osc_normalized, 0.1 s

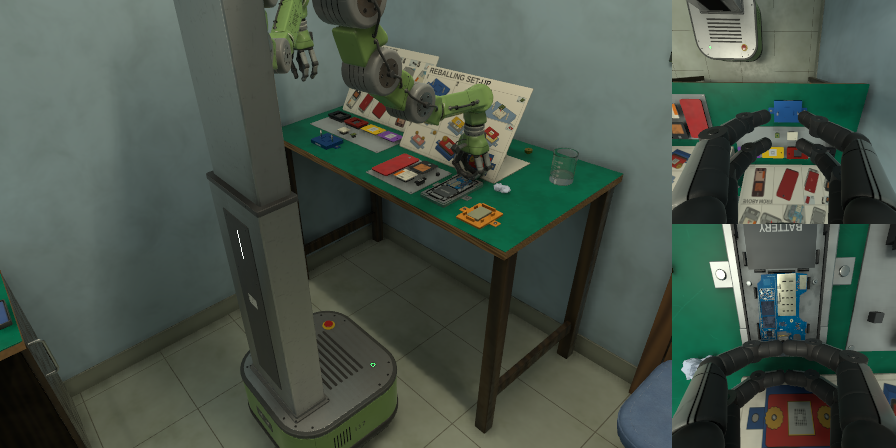R 563 -146 819, 0 0 -100, -1 100 0, 0, tips 18 -7 130, 18 6 130, -18 7 130, -18 -6 131. L 352 429 1086, 0 -1 -100, 1 100 -1, 29, tips 18 23 146, 18 -23 146, -18 -22 146, -18 23 146. Base. Camera -580 -1045 1585, 47 69 -54, 79 -60 -8

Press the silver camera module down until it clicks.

[-0.007, 0.003, -0.026, 0.000, 0.000, 0.000, 1.00, 0.000, 0.013, -0.007, 0.000, -0.022, -0.013, 0.000, -0.021, -0.009, 0.000, 0.015, -0.016, 0.000, 0.000, 0.000, 0.000, 0.000, 0.000, 0.53, 0.000, 0.000, 0.000, 0.000, 0.000, 0.000, 0.000, 0.000, 0.000, 0.000, 0.000, 0.000, 0.000, 0.000, 0.000]
